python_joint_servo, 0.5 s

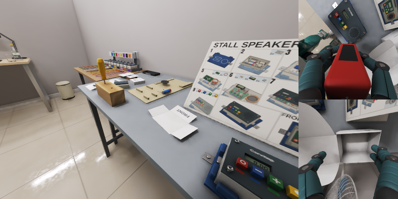R joints 92 78 -83 94 -79 82 -135, 483 -345 168, 0 1 -100, 98 -19 0, 112, tips 0 -65 145, 12 64 146, -12 64 146. L joints 113 16 -75 91 -76 87 48, 319 -137 214, 0 1 -100, 64 -77 -1, 35, tips 0 26 145, 12 -26 146, -12 -26 146. Torso joints 482. Base. Head 35 28. Camera 183 52 245, 72 51 -47, 57 -82 0
right.servo_j([1.604, 1.367, -1.442, 1.641, -1.373, 1.433, -2.350])
right.gripper.move(0.112)
right.move_thumb(0.000, -0.065, 0.145)
right.move_index(0.012, 0.064, 0.146)
right.move_middle(-0.012, 0.064, 0.146)
left.servo_j([1.980, 0.277, -1.307, 1.586, -1.331, 1.527, 0.841])
left.gripper.move(0.035)
left.move_thumb(0.000, 0.026, 0.145)
left.move_index(0.012, -0.026, 0.146)
left.move_middle(-0.012, -0.026, 0.146)
torso.move(0.482)
base.move(0.000, 0.000, 0.000)
head.move(0.610, 0.487)

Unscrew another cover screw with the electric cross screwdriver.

right.servo_j([1.601, 1.366, -1.443, 1.640, -1.372, 1.431, -2.351])
left.servo_j([1.994, 0.225, -1.305, 1.527, -1.332, 1.524, 0.837])
left.gripper.move(0.020)
left.move_thumb(0.000, -0.010, 0.127)
left.move_index(0.012, 0.005, 0.133)
left.move_middle(-0.012, 0.005, 0.133)
